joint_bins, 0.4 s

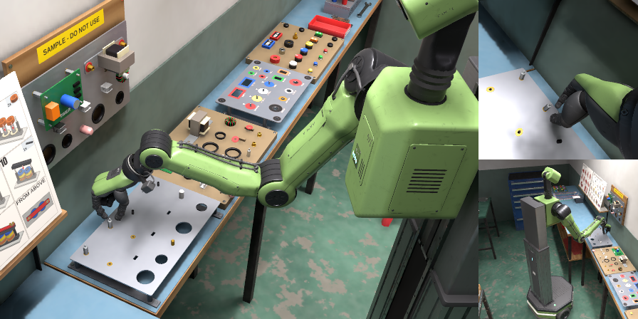R joints 24 4 90 -77 6, 611 -191 37, 0 0 -100, 99 -11 0, 6, tips 16 32 125, 16 62 126, 6 44 75, -10 40 66. Torso joints 721. Base. Camera 443 779 1011, -9 -77 -63, -100 6 8

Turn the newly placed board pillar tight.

134 125 118 132 122 15 128 128 128 128 128 128 128 128 128 128 128 128 128 128 128 128
